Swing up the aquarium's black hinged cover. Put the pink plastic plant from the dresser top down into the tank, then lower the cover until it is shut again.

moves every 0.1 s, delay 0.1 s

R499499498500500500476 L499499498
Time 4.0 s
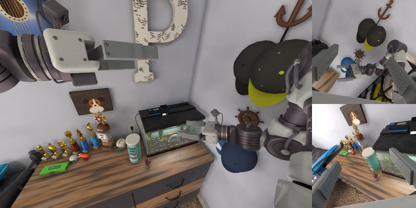C529 R532587348419529551556513582104e592508306 L492508317583507555554471421104e388542278

R501504505499502499500e501501500
R503511516497506496500e500501501
R507521529495511493500e489501509
R510529540493515490500e467501523
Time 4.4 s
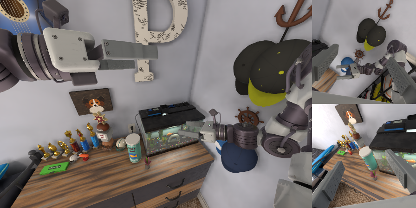C529 R534592354424535556563514577080e591508308 L492508317583507555554471421104e388542278

R511534546491517488500
R511535549491518488500e435503533
R512535549491518488500e418510535
R513535547491518488500e403519534
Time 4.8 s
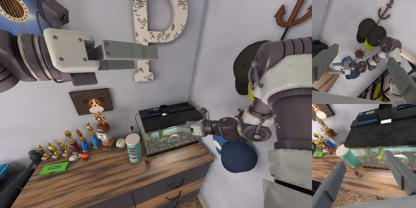C529 R539606373446553565580511558080e567510319 L492508317583507555555470422104e388542277

R513534546491518488500e397529527
R513533545491518488500e398538518
R510528539493516489500e414542510
R507520529495512492500e438537504
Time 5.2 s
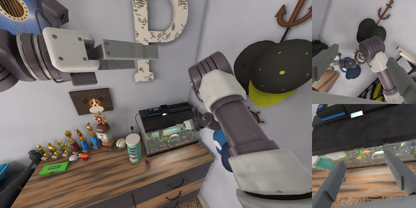C529 R544619391470568567593504538080e532523327 L492508316583507555555470422104e389542277

R505512517498508495500e463526501
R504505507499504497500
hold
hold
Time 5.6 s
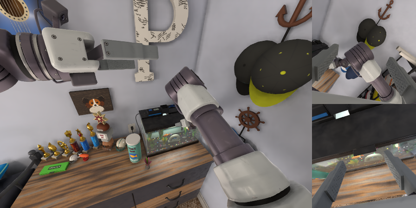C529 R545623396478571567595500531080e523529327 L493508316583507555555470422104e389541277

hold
hold
hold
R500499498
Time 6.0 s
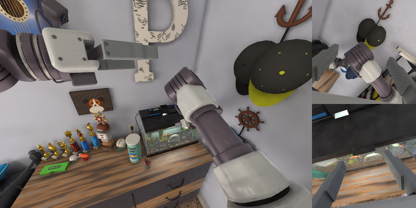C529 R545623396478571567595500531080e523529327 L492508316583507555555470422104e389542277

R500498497
hold
hold
hold
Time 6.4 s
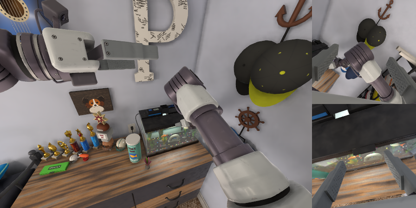C529 R545623396478571567595500531080e522528327 L493508316583507555554470421104e389542277

hold
R499505504500500500492e494513503
R497510510e489523504
R496515514
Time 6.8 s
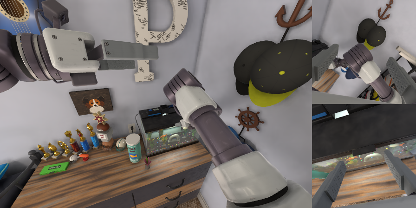C529 R545625398478571567595500531075e520533328 L492508316583507555554471421104e388542278

R495515515501501500500
R496514513
R497511510
R499506505
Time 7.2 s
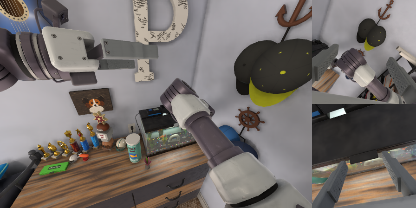C529 R543630404478571568595500530072e520539329 L493507316583507555554470422104e389541277

hold
R500499499
R500498499500500500480
hold
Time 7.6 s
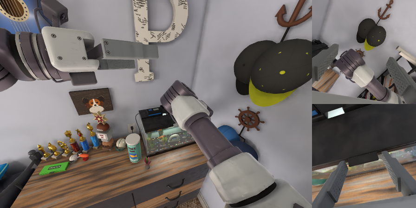C529 R543631405479571568595500530071e519539330 L493507316583507555554471421104e389541277

R500499499
hold
hold
hold
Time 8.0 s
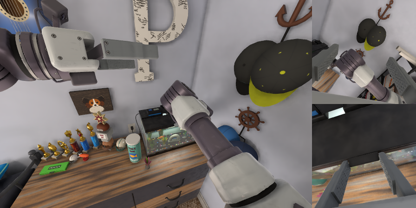C529 R543631405478571567595500530060e520539330 L492507316583507555554470422104e389541277

R501498498500500500491
R501492499
R501485499501500500500
R500477500
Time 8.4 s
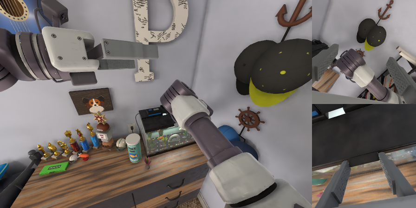C529 R543629404479571567595499530060e519538328 L493507316583507555554470422104e389541277

R500473502503500502500
R499470505503500502500
R498468508503501502500
R497465512503501502500
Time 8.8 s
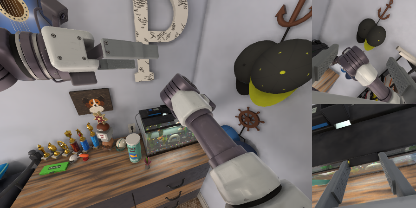C529 R542619406477570568595500531060e519532327 L493507316583507555554471421104e389541277

R496465515504501501500
R495466520504501501500e502487496
R493468523504501502500e503489497
R493470527504501501500e503493498
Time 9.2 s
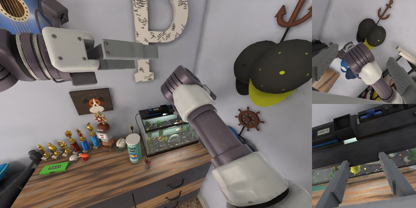C529 R540606414477567571595500531060e520526326 L492508316583507555554471421104e389542278

R492474529504501501500
R491478531
R491482532503501501500 L501500500
R492486532504501501500
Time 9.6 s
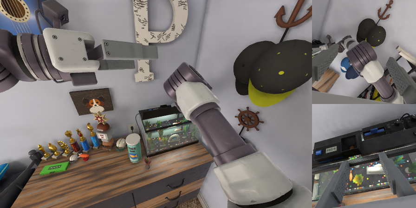C529 R536597426476565572595500531060e522526327 L492508317583507555555471422104e389542278

R492490530504501501500
R493494527504501501500
R494496525503501501500
R495498521503501501500
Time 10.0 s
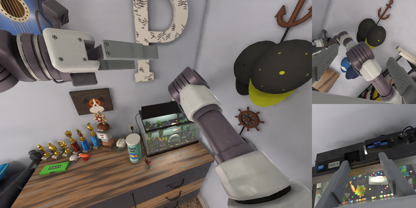C529 R532594437476562574595500531060e527530329 L492508316583507555554470422104e389542278

R496499518e507519508
R499500510
hold
hold
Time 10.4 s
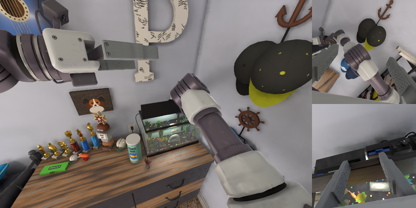C529 R531594441475561575595500531060e528534331 L493508316583507555554470422104e389542277

hold
R502499499501501500512
hold
hold
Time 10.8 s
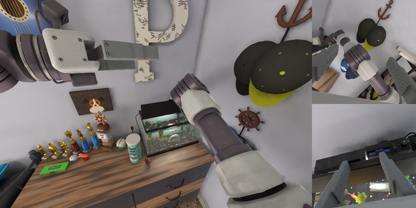C529 R531594442476561576595500531067e528534331 L493508316583507555554470421104e389542277

hold
R500499497
hold
R501495492
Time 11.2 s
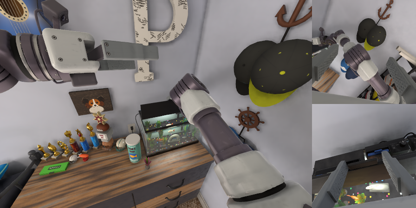C529 R531594441476561576595500530072e527534330 L493508316583507555555470422104e389542277

R503490484
R504491473500498500518
R501502462499494500500
R498514454498491499500
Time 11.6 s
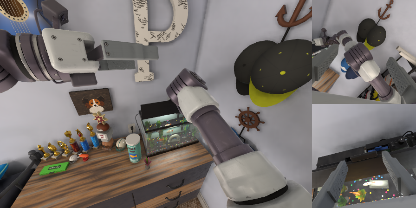C529 R532593432474561575594500533078e523529327 L493508316583507555554471421104e389542277

R495524449497489498500
R494529447496487498500
R493531447496487499500e499504501
R492533448496487499500
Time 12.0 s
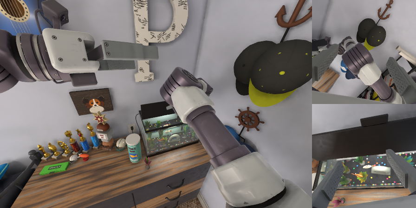C529 R530603412464564568588499548090e519529326 L493508316583507555554470421104e389542277

R489535450497487499500
R486539452497488498500e503510505
R483541456497489498500e503511505
R480543461497490498500
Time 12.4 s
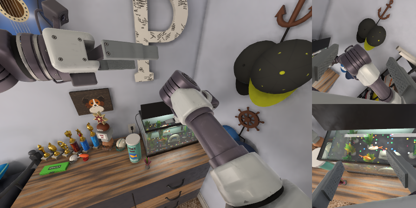C529 R525618394455567559579499561090e519531327 L493508316583507555554471421104e389542277

R477546465497491498500
R474547470497492499500
R473547474498493499500
R472547477498494499500
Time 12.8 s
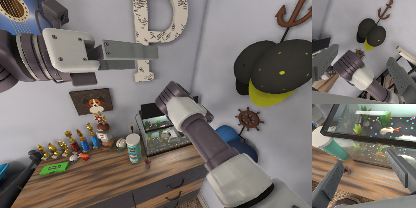C529 R515636383451570552572499569090e514543328 L493508316583507555554470422104e389542277

R471547478498494498500
R471547480498495498500
R471548480498495498500
R471548480499495499500
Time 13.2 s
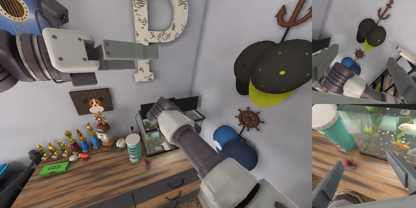C529 R504655375449573546567500575090e506556326 L493508316583507555554470422104e389542277

R471547480499495499500
R472547481499495498500
R472546481499495498500
R475541482499496499500
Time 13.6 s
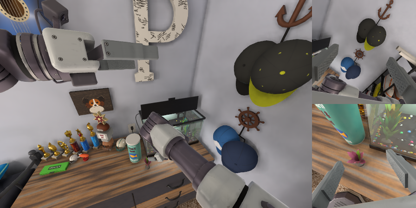C529 R492675368447574541561500579090e499570321 L493508316583507555555470422104e389542277

R481531486499497499500
R489519491
R496508496
hold
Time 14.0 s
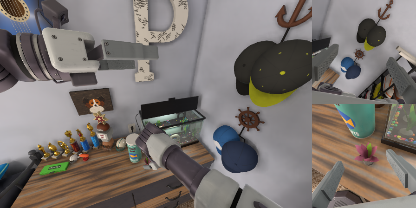C529 R486684364447575539559500581090e497576318 L493508316583507555554470422104e389542277

R501499499
hold
hold
hold
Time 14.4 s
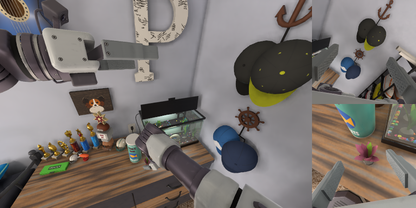C529 R486684364447575539559500581090e497576318 L493508316583507555554470421104e389542277

hold
R502499499
hold
hold
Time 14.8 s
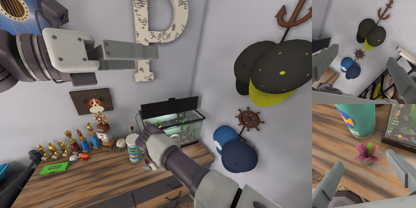C529 R487684364447575539559500581090e497576318 L493508316583507555554470422104e389542277

hold
R495508504500500500496
R490517509
R485525512
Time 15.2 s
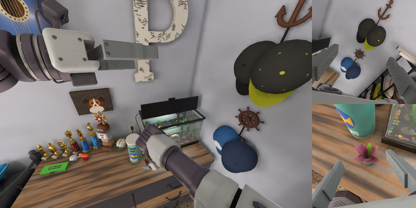C529 R484687366447575538558500581086e498578318 L493508316583507555554471421104e389542278

R484527513
R486524512
R488520510
R494511506
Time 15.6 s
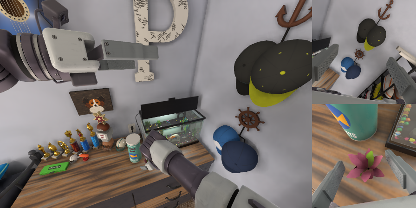C529 R478698371447575538558500581086e501587318 L493508316583507555554470422104e389542277

hold
hold
R500499499500499500460
R500499499500499500460
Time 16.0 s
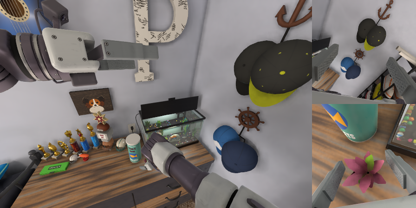C529 R478699371447575538558500581085e501588318 L493508316583507555554471421104e389542277

R501499499500500500460
R501499499500500500460
R501499499500500500460
R501499499500500500460
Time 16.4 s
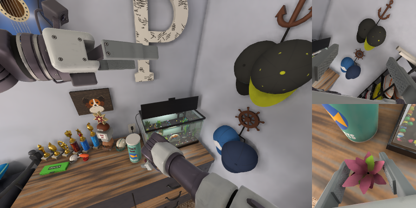C529 R478699371447575538558500581052e502588318 L493508316583507555554470422104e389542277

R501499499500500500460
R500499499500500500460
R501499499500500500490
R501499499500500500490
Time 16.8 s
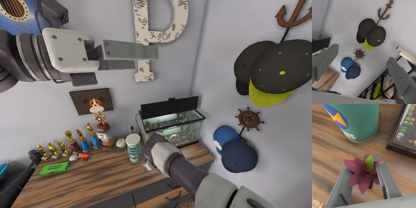C529 R478699371447576538558500581038e501588318 L493508316583507555554470422104e389542277

R501497499500500500490
R501486499
R500474499
R500467499
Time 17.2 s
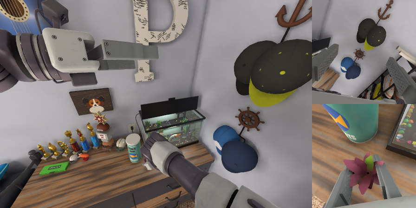C529 R478694371447576538558500581038e499584317 L493508316583507555554470422104e389542277

R500470498
R501481499
hold
R501499499
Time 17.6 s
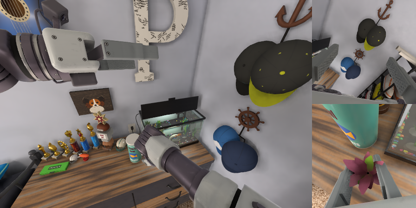C529 R478686371447576538558500581038e496578317 L493508316583507555554471421104e389542278

hold
hold
R509489502500501500500
R517479504500503500500
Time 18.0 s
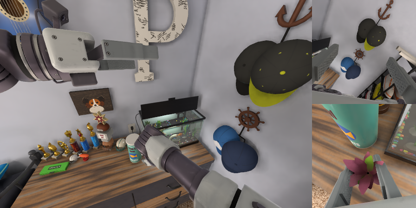C529 R478685371447576538558500581038e496577317 L493508316583507555554470422104e389542277

R527467508499505499500
R534461509499506499500
R538456512499506499500e511470511
R538456512498506499500e513468513
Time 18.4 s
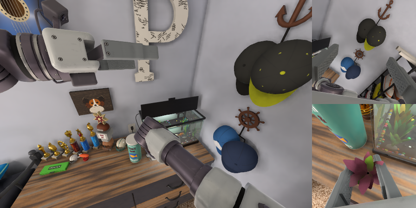C529 R491671375451577542565500576038e497566320 L493508316583507555554470421104e389542277

R538456512498506499500e515469512
R538456511498506499500e516470511
R539455511499506499500e517470509
R538456511499506499500e517470507
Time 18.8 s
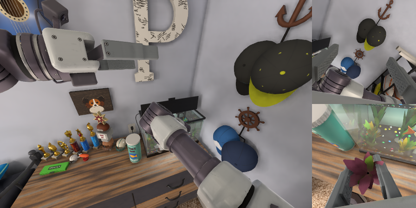C529 R505654380456578544571500571038e503553324 L493508316583507555554470421104e389542277

R538456511498507499500e518470506
R537455511498507499500e519469505
R538455511498506499500
R538456511499506498500
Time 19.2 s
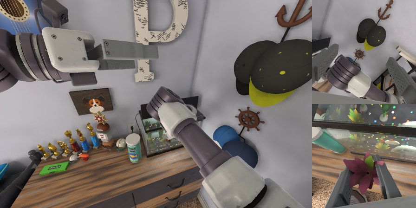C529 R520636385461580546577501564038e510540326 L493508316583507555554470421104e389542277

R538456512499507498500
R536457515498508499500
R532461525498509499500
R526466535498511498500
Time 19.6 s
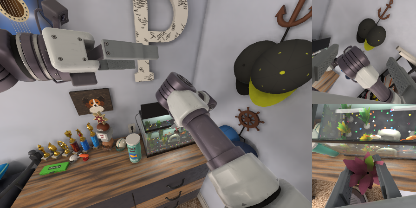C529 R534620393468582548583501555038e517530326 L493508316583507555554471421104e389542278

R516477546498512498500
R507487553498514498500e516506508
R499500554499514499500
R496509551499513499500
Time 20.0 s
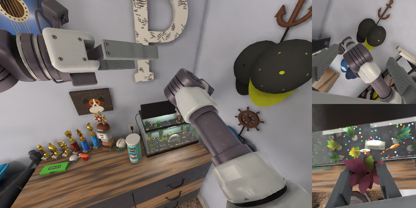C529 R538614413478584549592500540038e524531329 L492508316583507555555470422104e389542277

R496524537500509499500
R498536522500506500500
R499544508501503500500
R499545501
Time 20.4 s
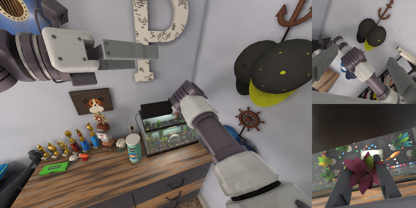C529 R537626424484585550595500530038e529544333 L493508316583507555555470422104e389541277

R499541498e501536505
R499536497e502534504
R499530498
R499525498
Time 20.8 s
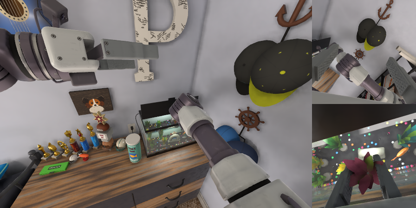C529 R537642424484585550595500530038e529555334 L493508316583507555554470422104e389541277

R500515497
hold
hold
hold
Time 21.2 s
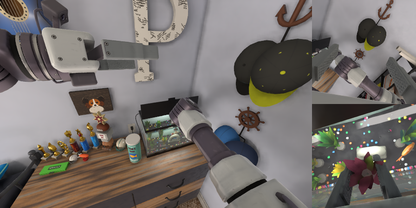C529 R537646424484585551595500530038e529558334 L493508316583507555554470422104e389541277

R500499498
R500499498500500500540
R500500498500500500540
R500499498500500500540
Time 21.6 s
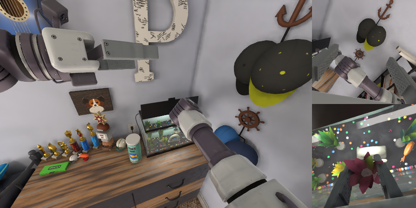C529 R537646424484585551595500530047e529558335 L493508316583507555554471422104e389541277

hold
hold
hold
hold
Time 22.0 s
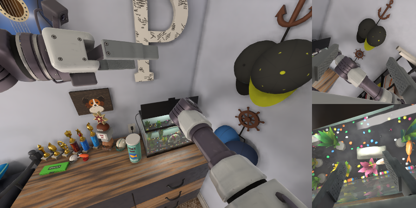C529 R537646424484585550595500531080e529558335 L493508316583507555554470422104e389541277

hold
R500492498
R500481498
R500466498
